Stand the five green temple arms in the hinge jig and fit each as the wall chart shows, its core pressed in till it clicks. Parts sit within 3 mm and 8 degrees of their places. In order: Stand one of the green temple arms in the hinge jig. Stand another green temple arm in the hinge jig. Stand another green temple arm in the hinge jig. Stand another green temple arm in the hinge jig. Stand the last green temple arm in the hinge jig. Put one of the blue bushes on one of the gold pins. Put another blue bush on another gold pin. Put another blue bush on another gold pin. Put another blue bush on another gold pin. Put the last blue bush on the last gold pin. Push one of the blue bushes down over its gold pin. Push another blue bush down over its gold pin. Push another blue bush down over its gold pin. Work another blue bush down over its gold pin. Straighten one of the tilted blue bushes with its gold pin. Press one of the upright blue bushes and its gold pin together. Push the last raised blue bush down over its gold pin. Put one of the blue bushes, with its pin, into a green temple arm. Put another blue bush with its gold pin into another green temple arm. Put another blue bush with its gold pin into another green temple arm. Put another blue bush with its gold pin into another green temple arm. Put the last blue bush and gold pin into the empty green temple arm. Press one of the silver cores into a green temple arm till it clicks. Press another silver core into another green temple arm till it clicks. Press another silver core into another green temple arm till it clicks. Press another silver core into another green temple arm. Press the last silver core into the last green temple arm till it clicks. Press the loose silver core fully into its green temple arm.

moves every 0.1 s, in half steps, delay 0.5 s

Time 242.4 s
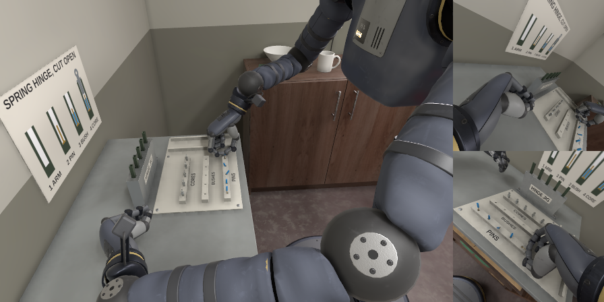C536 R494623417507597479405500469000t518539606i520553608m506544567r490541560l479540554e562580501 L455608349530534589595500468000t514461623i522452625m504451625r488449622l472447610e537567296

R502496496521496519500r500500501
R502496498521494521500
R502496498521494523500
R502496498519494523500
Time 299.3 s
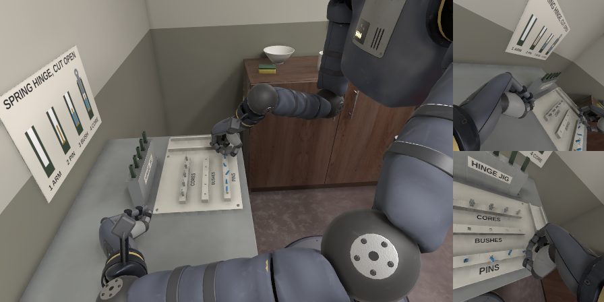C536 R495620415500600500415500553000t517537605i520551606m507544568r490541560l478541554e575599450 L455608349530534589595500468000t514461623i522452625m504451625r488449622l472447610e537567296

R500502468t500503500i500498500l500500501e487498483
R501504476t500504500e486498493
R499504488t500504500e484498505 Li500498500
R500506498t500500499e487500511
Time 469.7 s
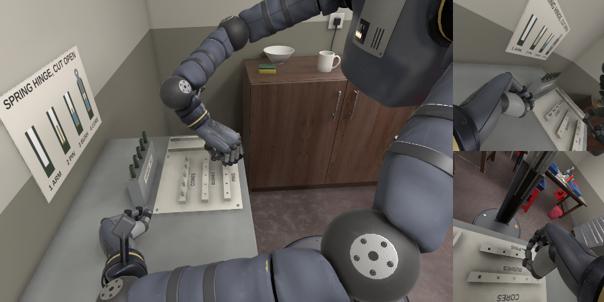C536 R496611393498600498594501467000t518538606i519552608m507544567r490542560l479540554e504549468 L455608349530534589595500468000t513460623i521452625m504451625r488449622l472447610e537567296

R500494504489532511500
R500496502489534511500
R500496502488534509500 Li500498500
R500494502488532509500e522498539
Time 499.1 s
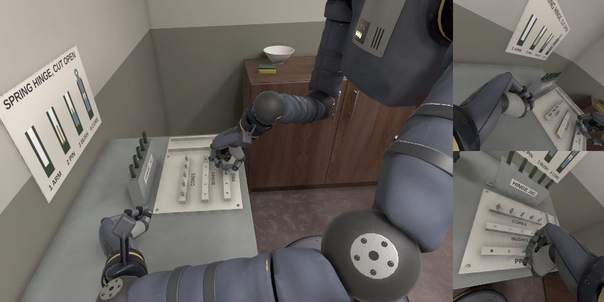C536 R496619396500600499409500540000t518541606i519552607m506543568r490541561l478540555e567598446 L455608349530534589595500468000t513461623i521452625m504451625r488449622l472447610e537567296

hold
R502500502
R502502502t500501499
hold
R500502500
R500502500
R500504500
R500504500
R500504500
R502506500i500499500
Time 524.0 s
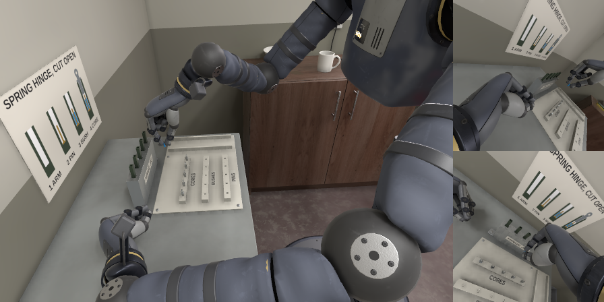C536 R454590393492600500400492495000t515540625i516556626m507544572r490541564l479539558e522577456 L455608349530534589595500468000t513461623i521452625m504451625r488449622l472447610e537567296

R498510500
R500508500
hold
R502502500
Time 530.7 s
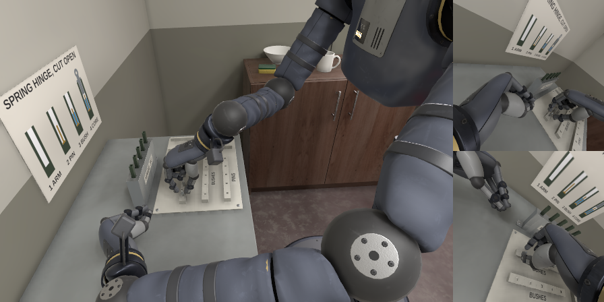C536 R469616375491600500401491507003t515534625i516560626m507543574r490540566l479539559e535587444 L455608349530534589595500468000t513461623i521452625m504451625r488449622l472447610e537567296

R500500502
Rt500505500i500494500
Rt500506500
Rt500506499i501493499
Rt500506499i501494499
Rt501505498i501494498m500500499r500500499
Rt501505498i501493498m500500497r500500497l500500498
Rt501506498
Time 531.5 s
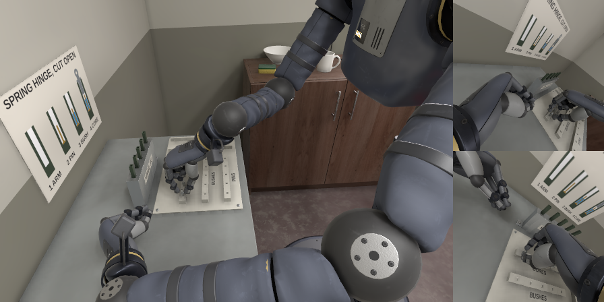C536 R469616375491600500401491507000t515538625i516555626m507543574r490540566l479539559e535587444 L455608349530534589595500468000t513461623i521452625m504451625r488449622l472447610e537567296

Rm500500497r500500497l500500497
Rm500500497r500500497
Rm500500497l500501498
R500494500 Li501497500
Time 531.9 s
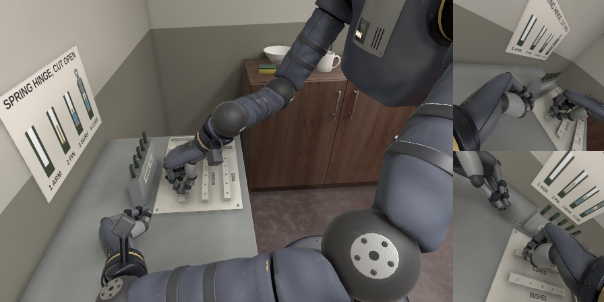C536 R469616375491600500401491507000t515539624i516553626m507544573r490540565l479539559e535587444 L455608349530534589595500468000t513461623i521452625m504451625r488449622l472447610e537567296

R498484500r500501499l500501499
R488464501
R474442499e467478492
R458420496e451466483
R446406495e443454477
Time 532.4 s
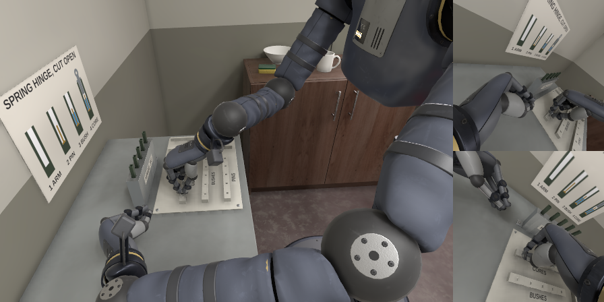C536 R469616376491600500401491507000t515540624i516553626m507544568r490540561l478540555e535587444 L455608349530534589595500468000t513461623i521452625m504451625r488449622l472447610e537567296

R440406495e431440486
R438416495e426428496 Li500498500
R438442497e440434499
R442468499e462454494
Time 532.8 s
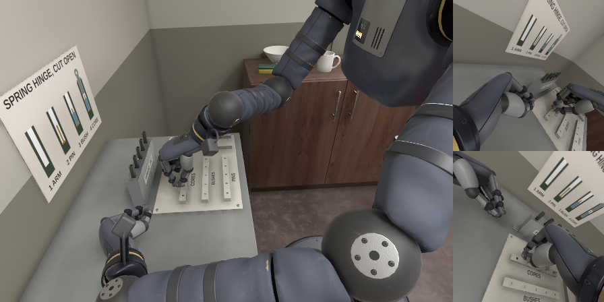C536 R465606375491600500401491507000t515540624i516553626m507544568r490541560l478541555e529582442 L455608349530534589595500468000t513461623i522452625m504451625r488449622l472447610e537567296

R458492500
R476502497
R490508499
R498508500
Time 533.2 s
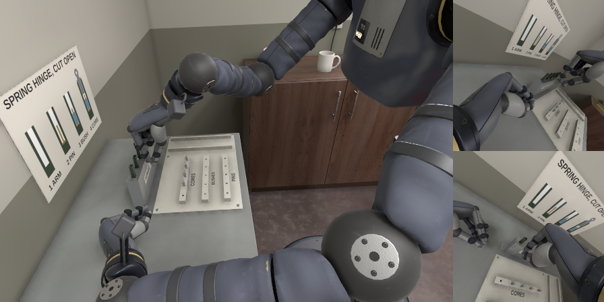C536 R452587374491600501401491507000t515540624i516553626m507544568r490541560l478541555e514568440 L455608349530534589595500468000t513461623i522452625m504451625r488449622l472447610e537567296

R500508502
R500508500
R500506500
hold
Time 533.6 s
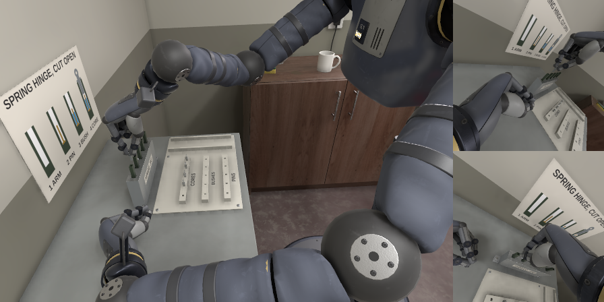C536 R444586374492600501401492507000t515540624i516553626m507544568r490541560l478541555e512565439 L455608349530534589595500468000t513461623i521452625m504451625r488449622l472447610e537567296

R502502500
hold
hold
hold
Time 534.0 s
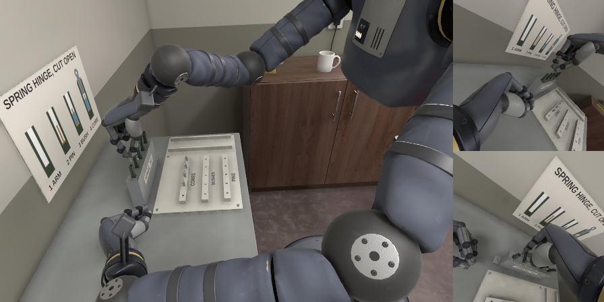C536 R444588374491600500401491507000t515540624i516553626m507544568r490541560l478541555e512566439 L455608349530534589595500468000t513461623i521452625m504451625r488449622l472447610e537567296

R498500500
R498502500
R500504498
R500508498
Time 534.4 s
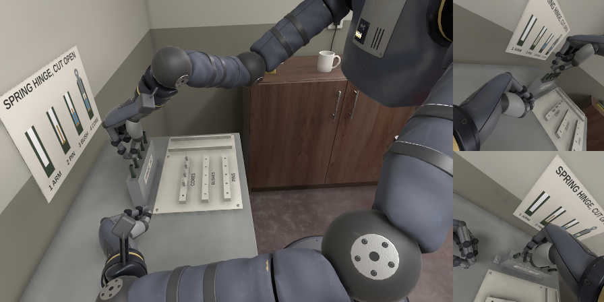C536 R444588374491600500401491507000t515540624i516553626m507544568r490541560l478541555e513566439 L455608349530534589595500468000t513461623i521452625m504451625r488449622l472447610e537567296

R500510500
R500508500
R500506502
R500506500
hold
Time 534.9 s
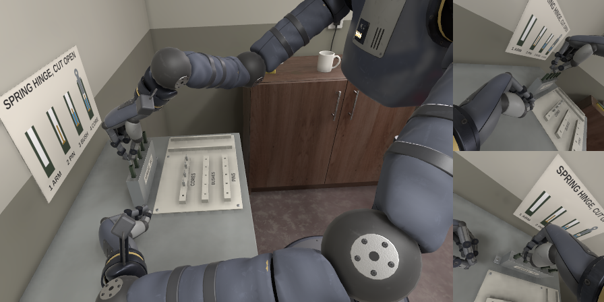C536 R443589374491600500401491507000t515540624i516553626m507544568r490541560l478541555e513566438 L455608349530534589595500468000t513461623i521452625m504451625r488449622l472447610e537567296

hold
hold
R502504500500508500500t501510497i502489496e492490500
R502510500500516500500t502517494i503482493m500501498r499501499l500500499e488484499
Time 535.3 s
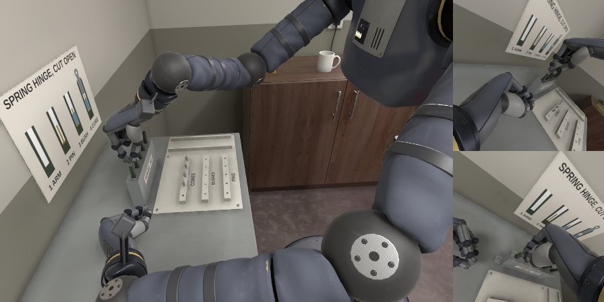C536 R443591374491600500401491507000t515540624i516553626m507544568r490541560l478541555e513567439 L455608349530534589595500468000t513461623i521452625m504451625r488449622l472447610e537567296

R500514502500514500500t503520492i504479491r499501498l500501498e492488498
R500516500500510500500i502479490m500500497r500501497e494492498
R500518500m500500497l500501498e496494502
R500520502r500501498e496498504
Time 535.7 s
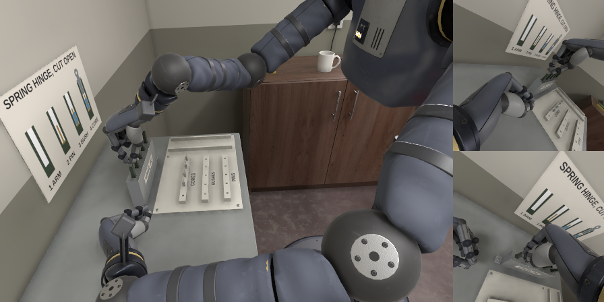C536 R444591374491600501401491509000t515540624i516553626m507544568r490541560l478541555e513566439 L455608349530534589595500468000t513461623i521452625m504451625r488449622l472447610e537567296

R500518502t507519493i503480491e498500504
hold
hold
R500508502
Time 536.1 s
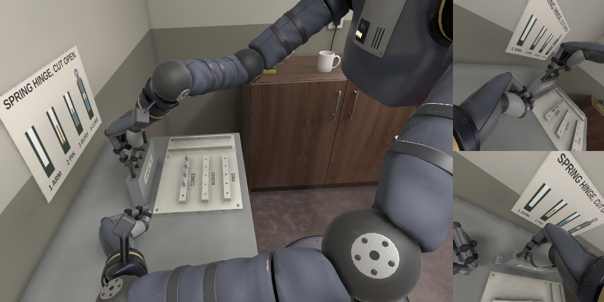C536 R443593374490600501402490517000t513541624i518551626m507544564r490542557l478542552e511564439 L455608349530534589595500468000t513461623i521452625m504451625r488449622l472447610e537567296

R500502504t506515495i503485494
R500500502t502505498i501495498
R500500502t499499500i499501500
R500498500t499498500i499502500
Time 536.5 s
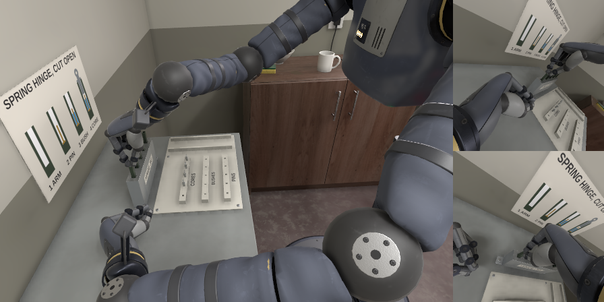C536 R443593373490600501402490517000t512541624i517552626m507544563r490543556l478542552e510563439 L455608349530534589595500468000t513461623i521452625m504451625r488449622l472447610e537567296

Rt500497500i499503500
R500496500t500496500i499503500
R500494500t501494500i498506499m500500502r500498503l501498503
R502492502t502496500m500499507r500499503l500499503
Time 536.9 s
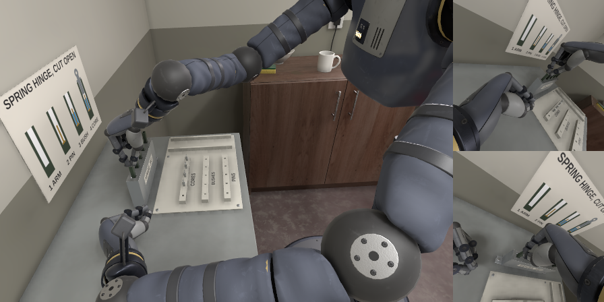C536 R444593374491600501402491517000t513540624i517553626m507544563r490543556l478542552e510563439 L455608349530534589595500468000t513461623i521452625m504451625r488449622l472447610e537567296

R508490502m500500505r500498507l501498505
R524490505m500500503r500499505l500500503
R543498510500498500500t501500500m500500502r500500503l500500503
R565522522500494500500r500500502l500500502 Li500498500
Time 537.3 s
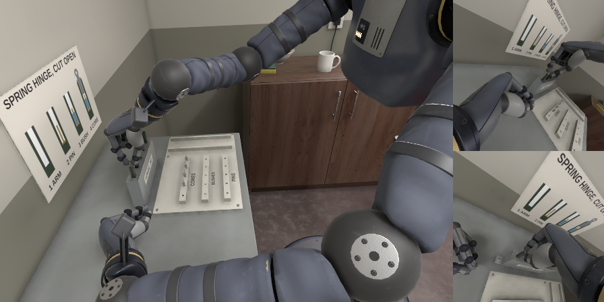C536 R443592374491600501402491517000t512536624i516557626m507544564r490542557l478541552e510562439 L455608349530534589595500468000t513461623i521452625m504451625r488449622l472447610e537567296

R580550532500490500500m499500502r500500502
R580566540500490500500i500499500m499500502e540548566
R570572538500490498500m500500502l501500501
R550560527500492498500m500500502
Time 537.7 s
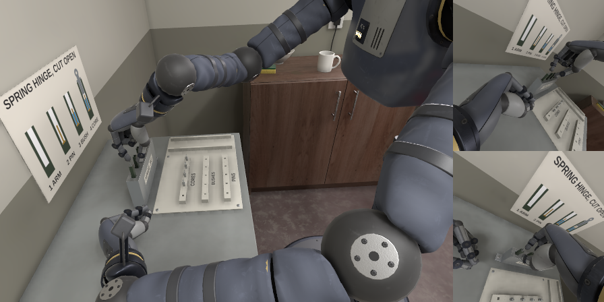C536 R448591375491600501402491517004t514534624i515562625m507544570r490541564l478540557e511565442 L455608349530534589595500468000t513461623i521452625m504451625r488449622l472447610e537567296

R529542516500494498500m500500502l500499501
R512524505
R502514502502500500500
hold
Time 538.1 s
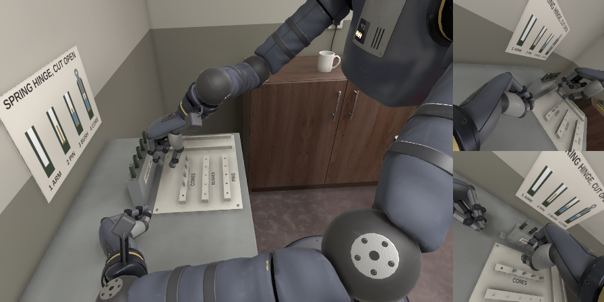C536 R465604382491600500401491509004t515533624i516561625m506544572r490541565l478540559e520575455 L455608349530534589595500468000t513461623i521452625m504451625r488449622l472447610e537567296

Rl501500500
hold
hold
R500504500
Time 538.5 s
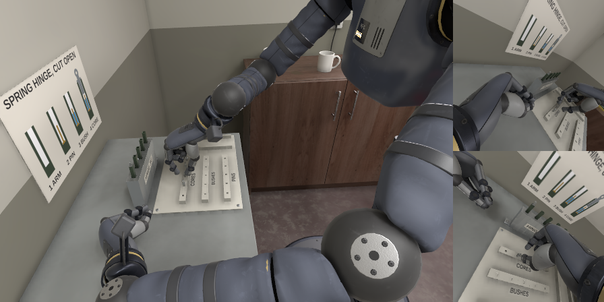C536 R469610385491600501401491507003t515533624i516560625m506544574r490541566l478539560e523578459 L455608349530534589595500468000t513461623i521452625m504451625r488449622l472447610e537567296

R500510500
R502516500
R500518500
R500518500
R500516500
R500512500
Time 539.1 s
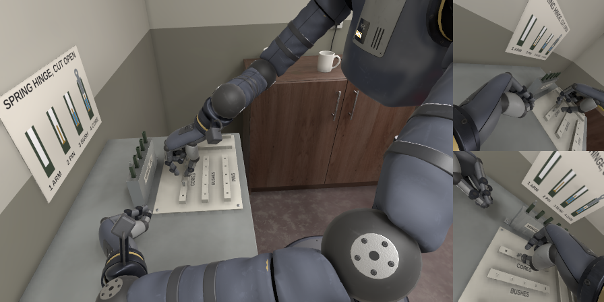C536 R469611385491600501401491507003t515533624i516560625m506544574r490541566l479539560e524578459 L455608349530534589595500468000t513461623i521452625m504451625r488449622l472447610e537567296

R500508502
hold
hold
Rt500504500i500497500
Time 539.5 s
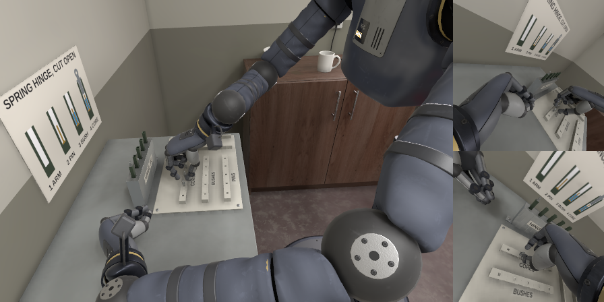C536 R469615385491600501401491507003t515533624i516560625m506544574r490541566l479539560e525579459 L455608349530534589595500468000t513461623i521452625m504451625r488449622l472447610e537567296

Ri500496500
Rt500504500i500496500
Rt500504500i500496500
Rt500504500i500496500 Li500497500
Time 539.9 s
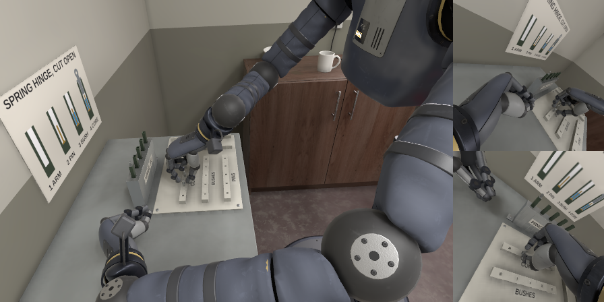C536 R469616385491600501401491507003t515533624i516560625m506544574r490541566l479539560e525580459 L455608349530534589595500468000t513461623i521452625m504451625r488449622l472447610e537567296

Rt500504500i500495500
Rt500501500i500497500
Rt501504498i501495498m500500499r500500499l500500498 Li501498500
Ri501495497m500500497r500500497l500500497 Li501498500
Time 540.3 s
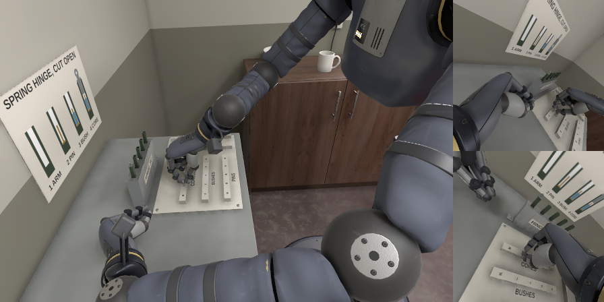C536 R469616385491600501401491507000t515539624i516555626m506544574r490541566l479539560e525580459 L455608349530534589595500468000t513461623i521452625m504451625r488449622l472447610e537567296

Rt501509497i501495498
Rt501509498m500500497r500500497l501501498
Rm500500497r500500497l500501498
hold
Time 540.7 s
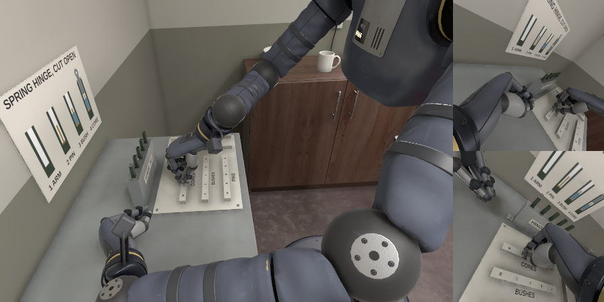C536 R469616385491600501401491507000t515538625i517552626m506544573r490541565l479539559e525580459 L455608349530534589595500468000t513461623i521452625m504451625r488449622l472447610e537567296

hold
R500492500
R496482498t501506499i501492498m500500499r500501499l500500499
R484458499e480482497
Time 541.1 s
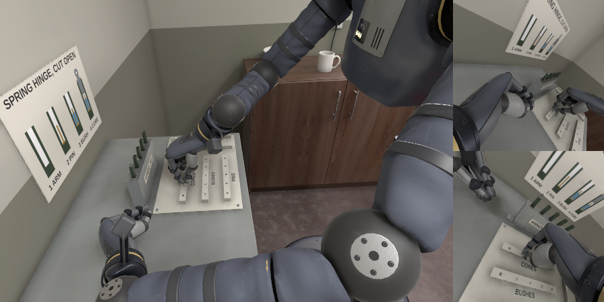C536 R469616385491600501401491507000t515541624i516554626m506544570r490541562l479540556e525580459 L455608349530534589595500468000t513461623i522452625m504451625r488449622l472447610e537567296

R470434500e468472494
R452412499e457462486
R440400495e451452479
R434404496e453448475
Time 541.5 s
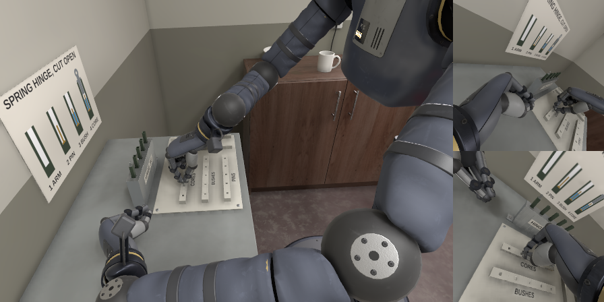C536 R469614385491600501401491507000t515541625i516554626m506544568r490541560l478540555e525579459 L455608349530534589595500468000t513461623i522452625m504451625r488449622l472447610e537567296

R432422496e459450476
R438454497
R448482497
R466500498
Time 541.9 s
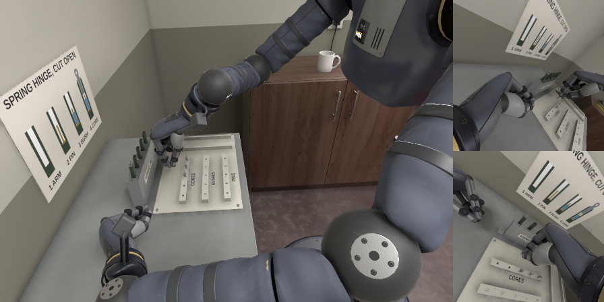C536 R459596384491600501401491507000t515540625i516553626m506544568r490541560l478540554e516571456 L455608349530534589595500468000t513461623i522452625m504451625r488449622l472447610e537567296

R484506499
R496510500
R500510502 Li500498500
R500508502
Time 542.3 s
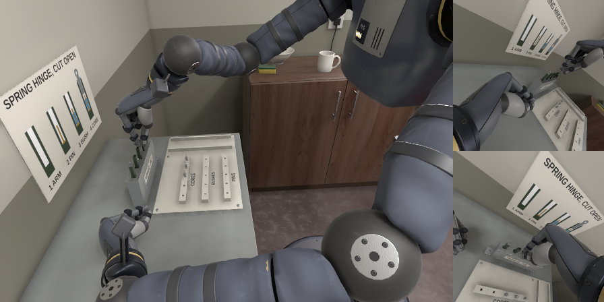C536 R445585383492600501401492507000t515540625i516553626m506544568r490541560l478540554e509562451 L455608349530534589595500468000t513461623i522452625m504451625r488449622l472447610e537567296

R500506500
hold
hold
hold
